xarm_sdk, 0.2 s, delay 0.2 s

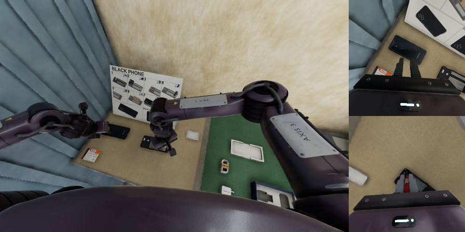R 363 75 905, 0 0 -100, -59 81 0, 10. L 401 383 971, 44 12 -89, 26 -97 0, 17. Base. Head 5 54. Camera 126 10 1511, 58 5 -81, 9 -100 0
right.set_servo_cartesian([362.6, 75.4, 904.5, 179.9, 0.0, -143.8])
right.set_gripper_position(81)
left.set_servo_cartesian([401.5, 382.7, 970.6, -180.0, -26.9, 14.9])
left.set_gripper_position(135)
base.move(0.0, 0.0, 0.0)
head.move(5.1, 54.0)

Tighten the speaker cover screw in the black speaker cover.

right.set_servo_cartesian([363.1, 72.9, 898.9, 180.0, -0.2, -149.5])
right.set_gripper_position(1)
left.set_servo_cartesian([401.7, 382.3, 970.7, -180.0, -26.9, 14.9])
head.move(5.2, 54.0)
